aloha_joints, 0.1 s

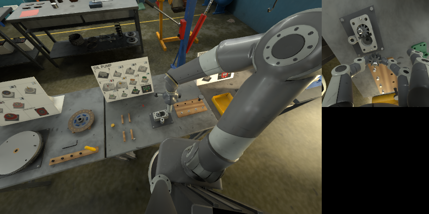R joints 29 23 60 132 -45 47 39, 406 162 117, 0 0 -100, 100 7 0, 29, tips 0 -28 175, 30 94 176, 0 24 178, -30 96 176. Torso joints 759. Base. Head 8 60. Camera 6 166 791, 50 7 -87, 14 -99 0
[0.511, 0.409, 1.054, 2.311, -0.784, 0.816, 0.683, 0.19, 0.000, -0.028, 0.175, 0.030, 0.094, 0.176, 0.000, 0.024, 0.178, -0.030, 0.096, 0.176, 0.759, 0.000, 0.000, 0.000, 0.139, 1.047]

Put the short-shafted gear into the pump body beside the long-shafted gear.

[0.412, 0.418, 1.054, 2.327, -0.795, 0.806, 0.757, 0.09, 0.000, -0.018, 0.172, 0.030, 0.094, 0.176, 0.000, 0.006, 0.171, -0.030, 0.095, 0.176, 0.759, 0.000, 0.000, 0.000, 0.139, 1.045]
